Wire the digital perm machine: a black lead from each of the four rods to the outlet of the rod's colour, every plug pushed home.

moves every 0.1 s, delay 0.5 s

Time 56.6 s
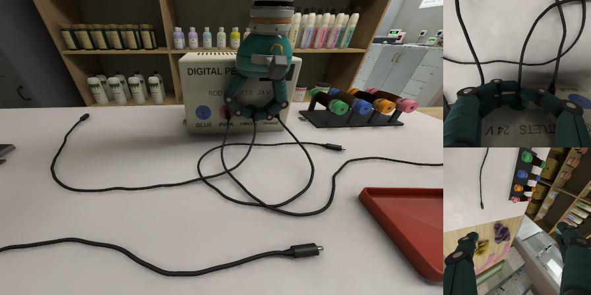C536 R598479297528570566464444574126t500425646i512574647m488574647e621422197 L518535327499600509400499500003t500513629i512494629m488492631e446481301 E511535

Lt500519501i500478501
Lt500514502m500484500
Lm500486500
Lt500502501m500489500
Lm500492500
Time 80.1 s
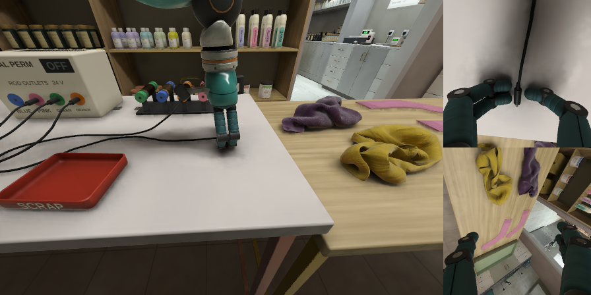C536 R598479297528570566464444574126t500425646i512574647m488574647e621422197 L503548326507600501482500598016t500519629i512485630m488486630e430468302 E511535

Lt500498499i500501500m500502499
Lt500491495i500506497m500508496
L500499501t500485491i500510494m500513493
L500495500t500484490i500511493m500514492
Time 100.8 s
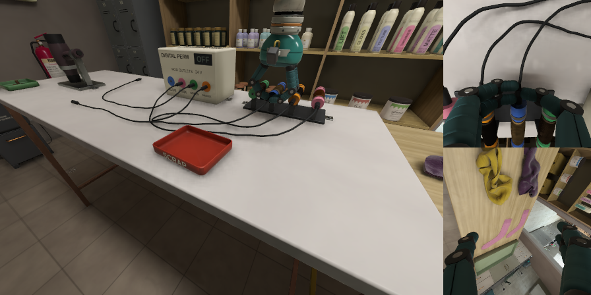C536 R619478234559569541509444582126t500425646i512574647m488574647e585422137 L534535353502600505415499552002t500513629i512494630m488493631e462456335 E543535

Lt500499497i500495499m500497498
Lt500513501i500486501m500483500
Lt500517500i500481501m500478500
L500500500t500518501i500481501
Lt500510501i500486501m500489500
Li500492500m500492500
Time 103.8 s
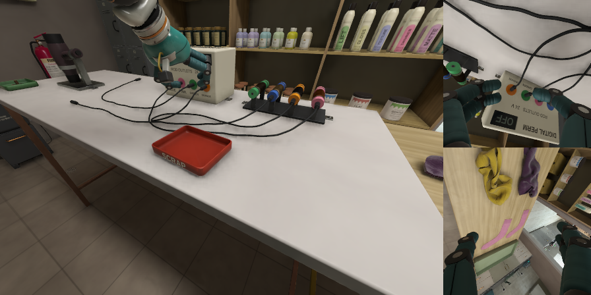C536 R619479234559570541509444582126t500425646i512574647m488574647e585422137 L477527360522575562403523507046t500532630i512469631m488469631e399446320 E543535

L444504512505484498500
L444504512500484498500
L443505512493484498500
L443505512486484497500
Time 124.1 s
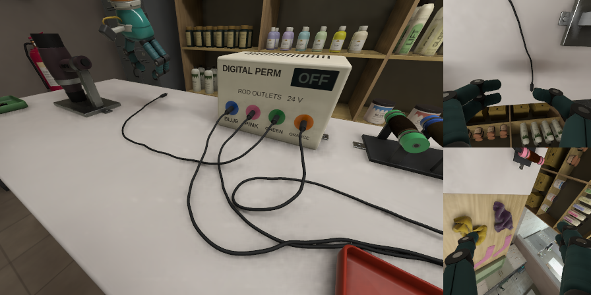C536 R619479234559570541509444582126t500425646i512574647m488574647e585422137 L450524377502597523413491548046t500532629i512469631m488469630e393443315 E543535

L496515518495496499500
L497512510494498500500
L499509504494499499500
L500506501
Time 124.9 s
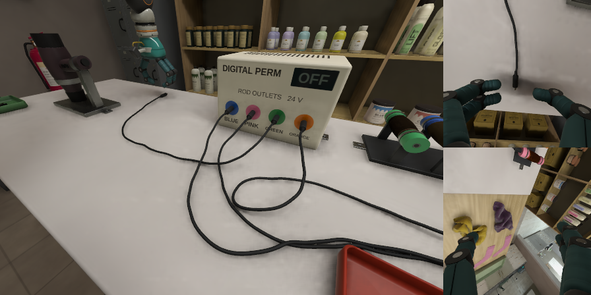C536 R619479234559570541509444582126t500425646i512574647m488574647e585422137 L446538402502600508408499538046t500532629i512469631m488469630e414458331 E543535

L500506499t500493500i500505500m500505500
L500512498500501500500e503501501
L501516497i500505500m500505500e504503502
L501515498t500497500i500505500m500505500
L500515498i500505500m500505500
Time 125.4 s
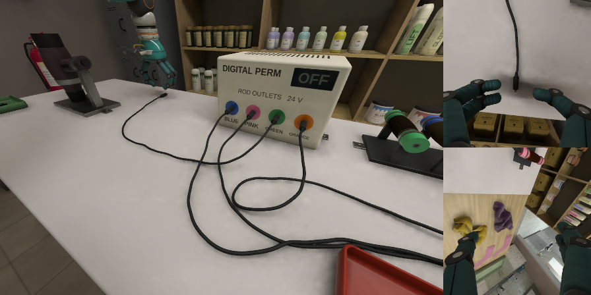C536 R619479234559570541509444582126t500425646i512574647m488574647e585422137 L446539402503600506408500538046t500532629i512469631m488469630e416460332 E543535

L500510500i500505500m500505500
L500506500t500498500i500505500m500505500
Lt500497500i500505500m500505500
Lt500497500i500505500m500505500
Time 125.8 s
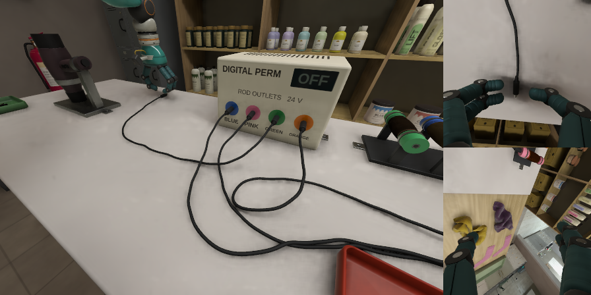C536 R619479234559569541509444582126t500425646i512574647m488574647e585422137 L447543401503600507408500539035t500526629i512473630m488473630e417461332 E543535

Lt500496500i500505500m500505500
Lt500496500i500505500m500505500
Lt500496500i500504500m500505500
Lt500496500i500504501m500505501
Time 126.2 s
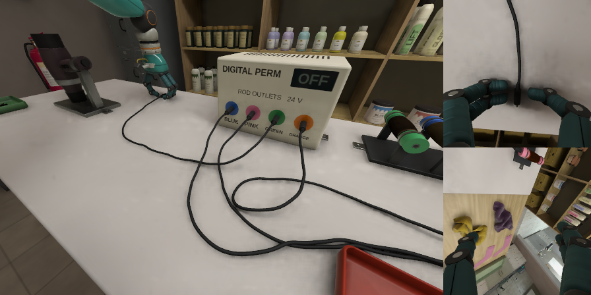C536 R619479234559570541509444582126t500425646i512574647m488574647e585422137 L447548401503600506408500539027t500524629i512479630m488479630e418463332 E543535

Lt500496500i500504501m500505501
Lt500496500i500505500m500505500
Lt500496500i500505500m500506500
Lt500500499i500505500m500501499
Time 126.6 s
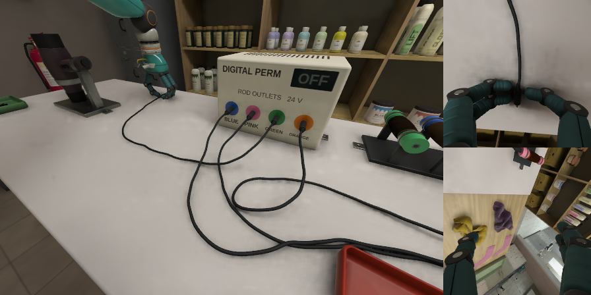C536 R619479234559570541509444582126t500425646i512574647m488574647e585422137 L447548401503600506408500539019t500520630i512484630m488484630e418463332 E543535

Lt500497498i500502499m500503498
Lt500490494i500507496m500508495
L500498500t500484491i500511493m500513493
L500494500t500484490i500512492m500514492
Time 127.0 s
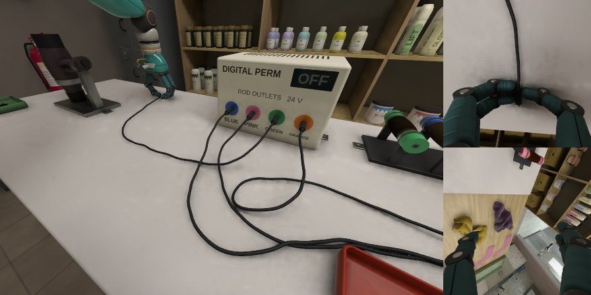C536 R619479234559570541509444582126t500425646i512574647m488574647e585422137 L447548401503600506408500539008t500515630i512490631m488490631e418463332 E543535

L500488499501500500500
L500484496503500500500t500485490i500512493
L499482488507501500500
L499484479510501500500
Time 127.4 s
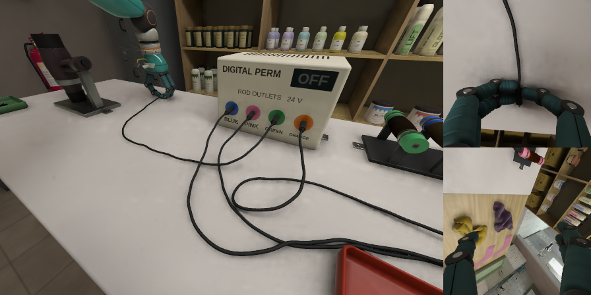C536 R619479234559570541509444582126t500425646i512574647m488574647e585422137 L447548401503600506408500539005t500514629i512492631m488492631e418463332 E543535

L499488469513501500500
L500492462514501500500
L503493456515501499500
L506493452517501499500
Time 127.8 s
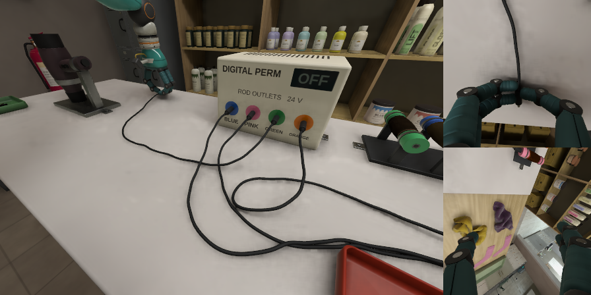C536 R619479234559570541509444582126t500425646i512574647m488574647e585422137 L447544400503600508408499539003t500513629i512493630m488492631e415460331 E543535

L510492448515502498500
L517490446507502498500
L523489447499502498500
L529489451493502498500
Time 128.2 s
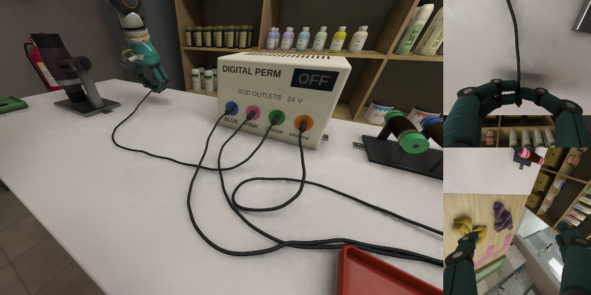C536 R619479234559570541509444582126t500425646i512574647m488574647e585422137 L446538388502596527408491539002t500513629i512493630m488492631e400449322 E543535

L535489456491502498500
L542490462490503497500
L546491466491503497500
L549492470493502497500
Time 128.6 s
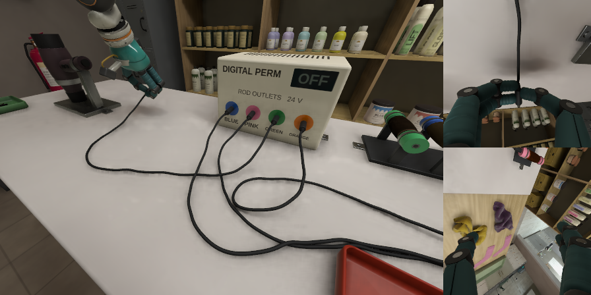C536 R619479234559570541509444582126t500425646i512574647m488574647e585422137 L450534367505589545409486538002t500513629i512493630m488492631e390443312 E543535

L552493472496503496500e534509527
Re501502499 L552494474498503495500e538507525
L553495475499503494500e542507524
L553498474500502493500
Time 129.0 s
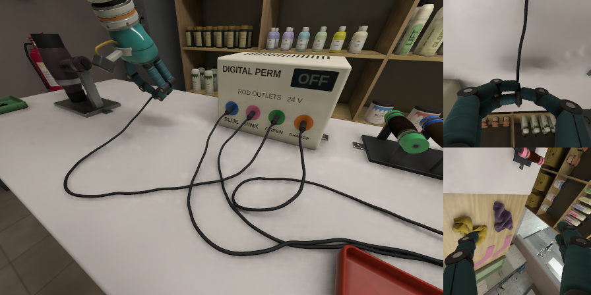C536 R619479234559570541509444582126t500425646i512574647m488574647e585422137 L464530346509594534410493543002t500513629i512493630m488492631e392443314 E543535

L552497474501502492500
L551499472501503491500
L550501471501503490500
L550501469500503490500e548513509
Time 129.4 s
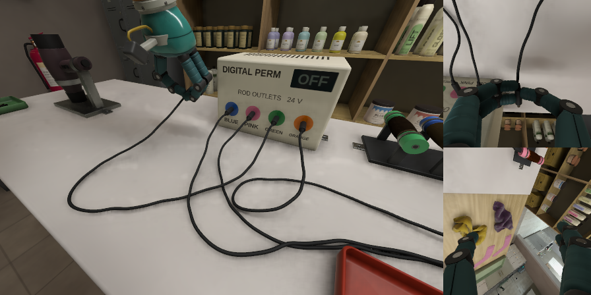C536 R619479234559569541509444582126t500425646i512574647m488574647e585422137 L486526334516595527412501547002t500513629i512493630m488492631e406447325 E543535

L549502468499503492500
L548504468497503494500
L548506467496503496500
L547506467496503498500
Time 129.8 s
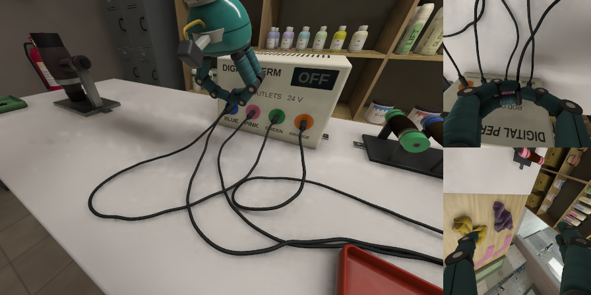C536 R619478234559570541509444582126t500425646i512574647m488574647e585422137 L509525322527593527414510550002t500513629i512493630m488492631e426452334 E543535

L547506467495503502500e557508488
L547507467494502508500e560503481
L546507469493502512500e561503475
L542507474494502516500
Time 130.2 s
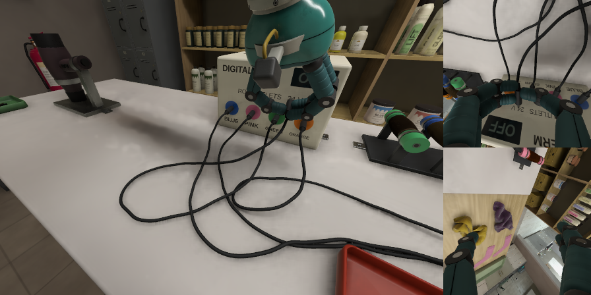C536 R619479234559570541509444582126t500425646i512574647m488574647e585422137 L530526308538589524418521553002t500513629i512493630m488492631e448459336 E543535

L534510482495501517500
L528508490496500515500
L520508498497500512500
L511506504499500508500
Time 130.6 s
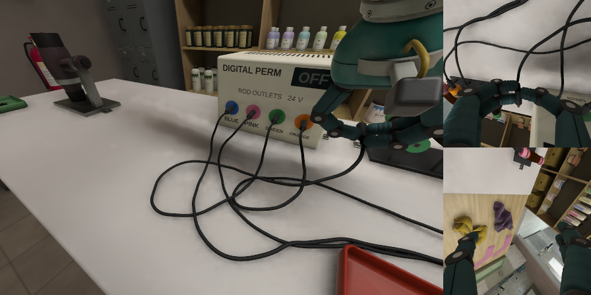C536 R619479234559570541509444582126t500425646i512574647m488574647e585422137 L548528295537591517419523555002t500513629i512493630m488492631e473463331 E543535

L505505506500500504500
L503503505
L502502504500500500500
hold
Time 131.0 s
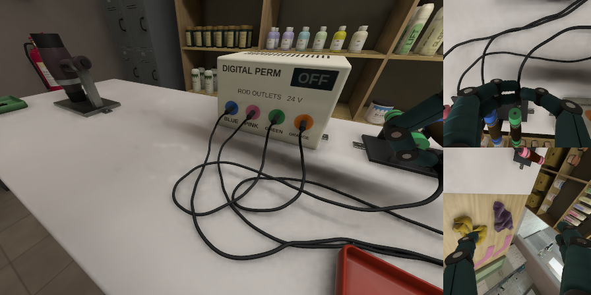C536 R619479234559570541509444582126t500425646i512574647m488574647e585422137 L566533284512599507417506555002t500513629i512493630m488492631e495465319 E543535

hold
hold
L501500504
L502501507500501501500
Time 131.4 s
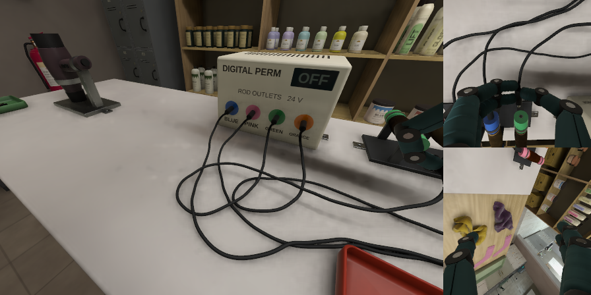C536 R619479234559570541509444582126t500425646i512574647m488574647e585422137 L569535285504600506416500555002t500513629i512493630m488492631e500466314 E543535

L502501508
L502501507
L503500508
L503500508501501500500
L503500507
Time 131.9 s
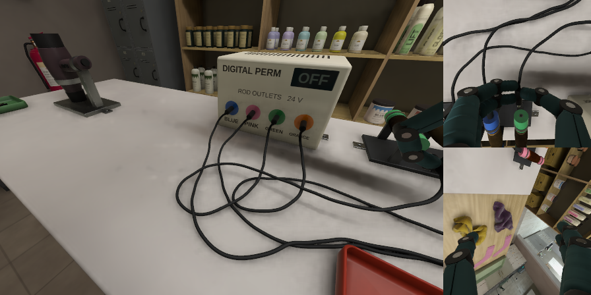C536 R619479234559570541509444582126t500425646i512574647m488574647e585422137 L569535286504600506417500555002t500513629i512493630m488492631e499467315 E543535

L503500506
L503500505
L503500505
L504500507
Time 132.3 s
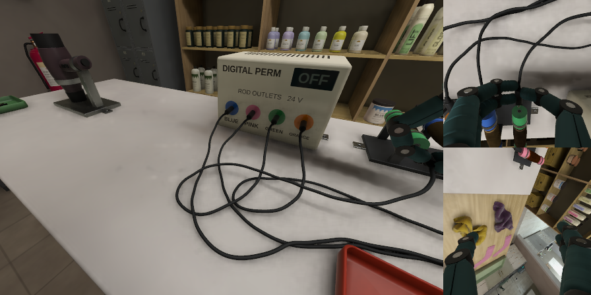C536 R619479234559570541509444582126t500425646i512574647m488574647e585422137 L571535290503600506417500556002t500513629i512493630m488492631e499467315 E543535

L505500509
L505499510
L505500509
L505500509
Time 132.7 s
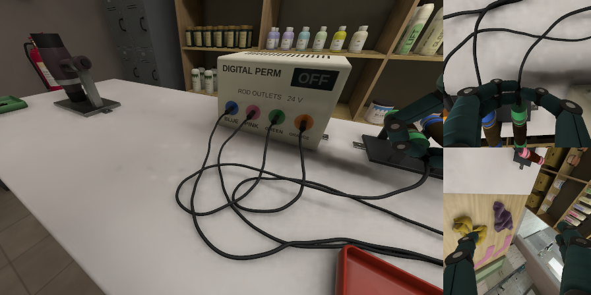C536 R619479234559570541509444582126t500425646i512574647m488574647e585422137 L572535292503600507418499557002t500513629i512493630m488492631e500467314 E543535

hold
hold
L502500505
L501500502
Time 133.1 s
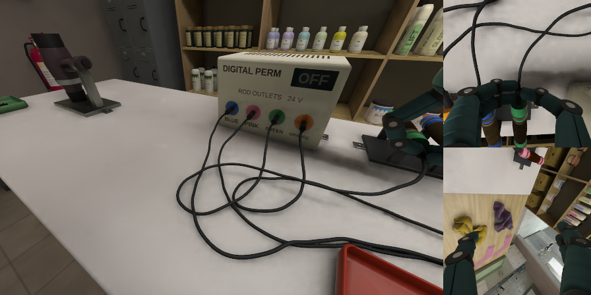C536 R619479234559569541509444582126t500425646i512574647m488574647e585422137 L573535294503600506418499557002t500513629i512493630m488493631e500468314 E543535

L500500500
L499500499
L499500499
hold
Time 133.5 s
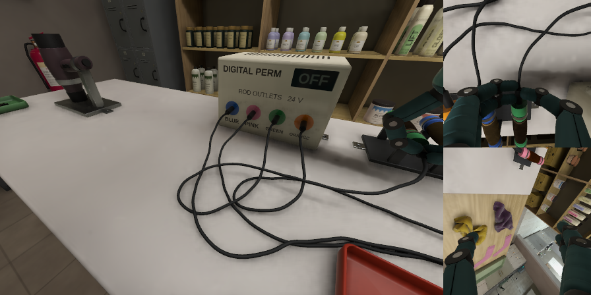C536 R619479234559569541509444582126t500425646i512574647m488574647e585422137 L573535294503600506418499557003t500513629i512493630m488493631e501468314 E543535

hold
hold
hold
Lt500492495i500504496m500506495
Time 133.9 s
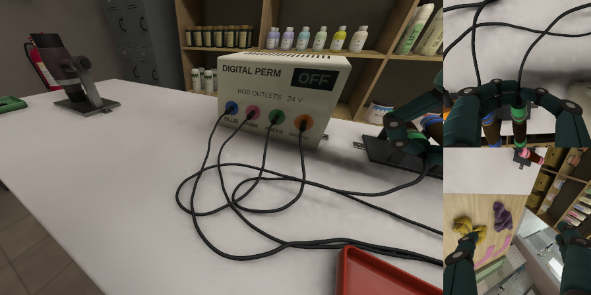C536 R619479234559570541509444582126t500425646i512574647m488574647e585422137 L572535294504600507417499556002t500513629i512493630m488492631e500468314 E543535

Lt500506499i500489500m500489499
Lt500517500i500483500m500480499
Lt500520501i500477501m500481500
Lt500515502i500483501m500484501
Lt500507501m500491500
Lt500502501i500497500m500492500
hold
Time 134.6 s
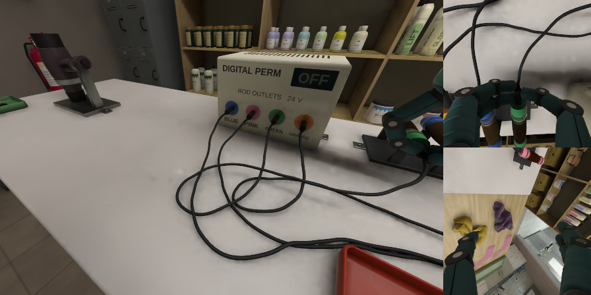C536 R619479234559570541509444582126t500425646i512574647m488574647e585422137 L572535293503600507418499557010t500515629i512489629m488488630e500468314 E543535

Lt500499499m500495501
L500501499m500496501
L499499498
L498496496
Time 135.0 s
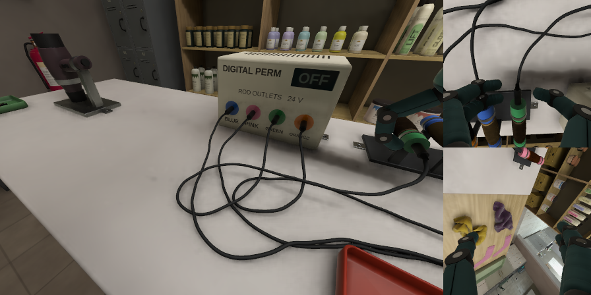C536 R619479234559570541509444582126t500425646i512574647m488574647e585422137 L572535293504600507418499557044t500533630i512470631m488472630e500467314 E543535

L496490494500500500500m500500501
L494483491m500502500e497487503
L489477488500500497500m500503500e492483507
L484472486501501495500
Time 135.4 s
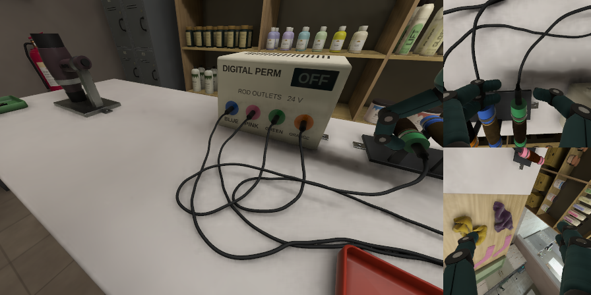C536 R619479234559570541509444582126t500425646i512574647m488574647e585422137 L572535293504600507418500557047t500532630i512469631m488468630e500467314 E543535

L479467486501502492500
L475464486501502490500
L471458485501502488500
L468455484502503488500
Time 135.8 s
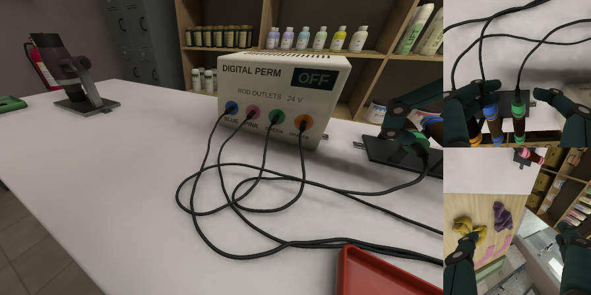C536 R619479234559570541509444582126t500425646i512574647m488574647e585422137 L571531291504600507418500557047t500532630i512469631m488467631e499465315 E543535

L466454484502504487500
L467454484502503487500e468472510
L468454484502503487500e469471507
L470457484501503488500e471475504
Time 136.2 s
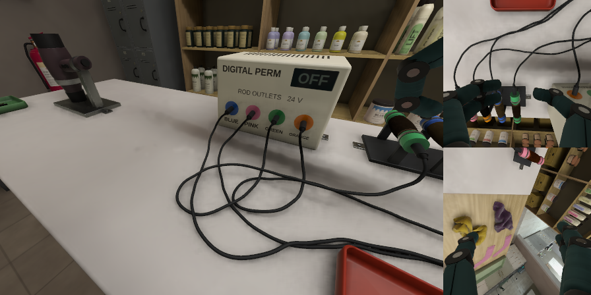C536 R619479234559570541509444582126t500425646i512574647m488574647e585422137 L562517285516598508419508559046t500532630i512469631m488469631e490456322 E543535

L474464487501503490500e475480503
L479471490501502491500e479483501
L486481493500501494500
L492487496500501497500
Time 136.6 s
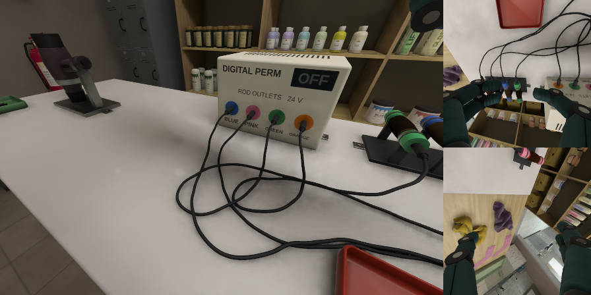C536 R619479234559570541509444582126t500425646i512574647m488574647e585422137 L546495277538592511426523563046t500532630i512469631m488469631e476445327 E543535

L496495498
L499499500500500500500
hold
hold
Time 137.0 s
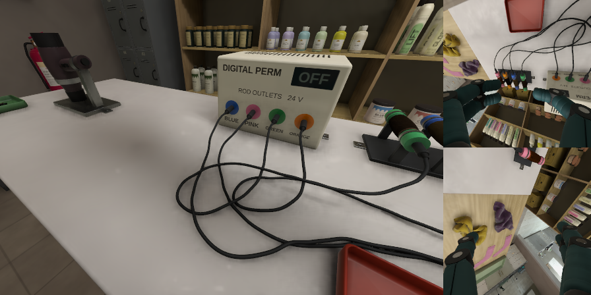C536 R619479234559570541509444582126t500425646i512574647m488574647e586422137 L536480272552585511433533566046t500532630i512469631m488469631e465436329 E543535

hold
hold
hold
hold
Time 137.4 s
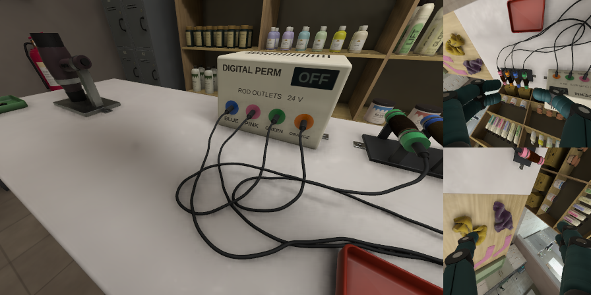C536 R619478234559570541509444582126t500425646i512574647m488574647e585423137 L534478271554584510434534567046t500532630i512469631m488469631e463434329 E543535

hold
hold
hold
hold
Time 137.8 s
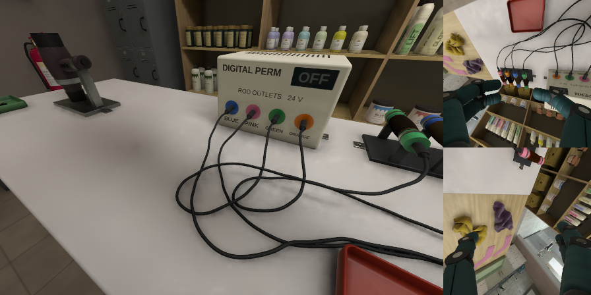C536 R619478234559570541509444582126t500425646i512574647m488574647e585423137 L534478271553584510434534566046t500532630i512469631m488469631e463434329 E543535

hold
hold
hold
hold
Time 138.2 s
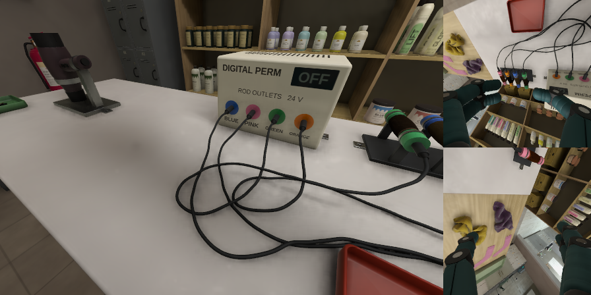C536 R619478234559570541509444582126t500425646i512574647m488574647e585423137 L534478271553584510434534566046t500532630i512469631m488469631e463434329 E543535

done
